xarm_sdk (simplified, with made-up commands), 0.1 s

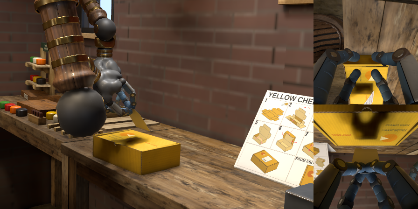R 469 72 194, 77 19 -61, 25 79 56, 3, tips 0 -12 176, 11 -1 176, 0 10 177, -10 0 177. L 458 270 176, 0 0 -100, 51 86 0, 43, tips 0 32 179, 32 0 179, 0 -31 179, -32 0 179. Base. Camera -165 -1270 452, 48 86 -16, 88 -48 4
right.set_servo_cartesian([468.7, 71.8, 194.4, 137.6, 34.1, 135.5])
right.set_gripper_position(15)
right.move_thumb(0.0, -12.5, 175.5)
right.move_index(10.5, -0.9, 175.6)
right.move_middle(0.1, 10.5, 176.5)
right.move_ring(-10.2, -0.4, 176.8)
left.set_servo_cartesian([458.3, 269.9, 176.2, -179.8, 0.1, 149.2])
left.set_gripper_position(189)
left.move_thumb(0.0, 31.8, 178.8)
left.move_index(31.6, -0.4, 178.7)
left.move_middle(0.0, -31.2, 179.0)
left.move_ring(-31.7, 0.0, 178.8)
base.move(0.0, 0.0, 0.0)

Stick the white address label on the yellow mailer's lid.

right.set_servo_cartesian([466.4, 77.1, 193.7, 137.7, 33.6, 136.0])
right.set_gripper_position(0)
right.move_thumb(0.0, -8.1, 173.3)
right.move_index(2.4, 0.9, 170.7)
right.move_middle(0.1, 0.2, 170.3)
right.move_ring(1.0, -0.3, 170.4)
left.set_servo_cartesian([458.6, 269.5, 176.1, -179.8, 0.1, 149.2])
left.set_gripper_position(191)
left.move_thumb(0.0, 31.8, 178.2)
left.move_index(32.0, -0.3, 178.8)
left.move_middle(0.0, -31.6, 179.1)
left.move_ring(-32.0, 0.0, 179.0)
base.move(-0.2, 0.0, 0.0)
